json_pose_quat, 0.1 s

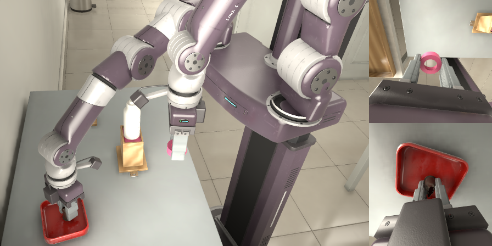R 563 2 29, -1 0 -100, 36 -93 0, 23. L 338 144 299, 0 1 -100, -42 -91 -1, 42. Base. Camera 638 615 798, -43 -66 -61, -87 48 10
{"right": {"position": [0.563, 0.002, 0.029], "rotation": [0.002, 0.983, 0.182, -0.004], "gripper": 0.023}, "left": {"position": [0.338, 0.144, 0.299], "rotation": [0.003, -0.977, 0.214, 0.001], "gripper": 0.042}, "base": [0.000, 0.000, 0.000]}

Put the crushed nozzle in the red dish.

{"right": {"position": [0.563, 0.003, 0.025], "rotation": [0.001, 0.983, 0.182, -0.002], "gripper": 0.020}, "left": {"position": [0.338, 0.143, 0.299], "gripper": 0.032}}
